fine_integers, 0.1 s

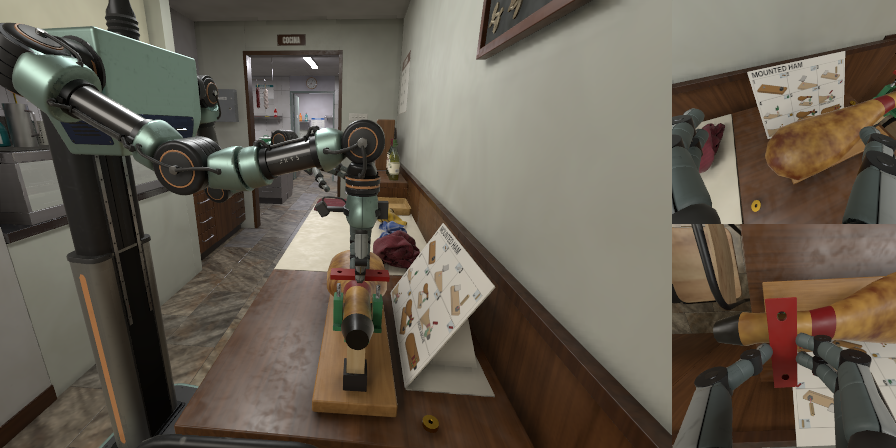R 660 -188 299, 1 2 -100, -14 99 2, 25, tips 0 -21 145, 12 21 146, -12 20 146. L 546 220 389, 84 -19 -51, -26 -96 -7, 126, tips 0 90 136, 12 -89 137, -12 -89 137. Base. Camera 722 -727 556, -19 94 -30, 98 20 1
66032,-18835,29855,-2211,31252,319,2472,0,-2132,14492,1152,2051,14636,-1151,2049,14635,54595,22017,38902,26373,-4008,15159,12610,0,8983,13613,1151,-8859,13667,-1152,-8898,13704,0,0,0

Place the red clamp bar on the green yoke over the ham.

66040,-18868,29595,-2221,31252,324,979,0,-650,13976,1152,883,14289,-1152,875,14268,54647,22038,38867,26383,-4016,15154,12610,0,8975,13618,1151,-8945,13617,-1151,-8901,13698,0,-3,-4
